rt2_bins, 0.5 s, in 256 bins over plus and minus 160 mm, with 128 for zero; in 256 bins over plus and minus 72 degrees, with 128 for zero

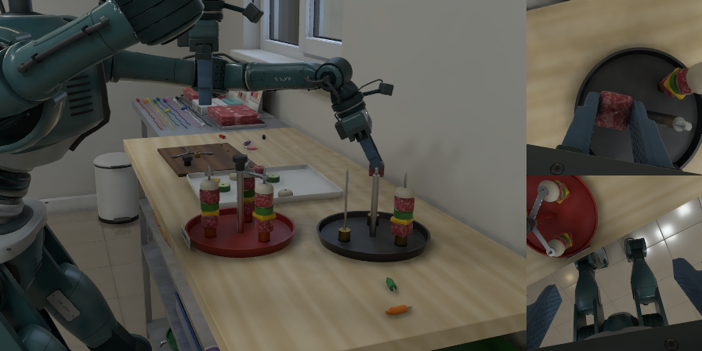R 346 -69 333, 0 0 -100, 0 -100 0, 110. L 702 107 151, 45 -12 -88, -26 -97 0, 30. Base. Camera 369 -1086 499, 7 95 -30, 100 -7 0

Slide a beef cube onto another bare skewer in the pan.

0 128 128 128 128 128 128 0 128 128 71 128 128 128 191 128 128 128
